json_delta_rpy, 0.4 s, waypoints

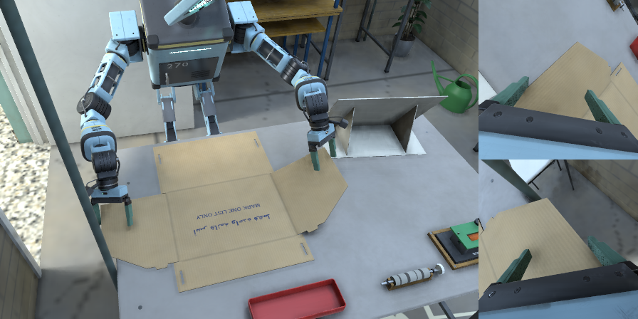R 779 -385 13, 57 -3 -82, -41 -88 -25, 110. L 773 369 122, 47 13 -87, 55 -82 18, 110. Base. Camera 1626 -222 1108, -67 21 -71, 27 96 3

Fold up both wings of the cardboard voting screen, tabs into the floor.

{"right": {"position": {"x": 0.6, "y": 3.0, "z": 0.0}, "rotation": {"roll": 0.5, "pitch": 0.0, "yaw": -0.1}}, "left": {"position": {"x": -0.1, "y": 32.0, "z": -64.7}, "rotation": {"roll": 5.8, "pitch": -0.1, "yaw": 0.3}}, "base": {"forward": 0.1, "left": -0.2, "turn_left": 0.0}}
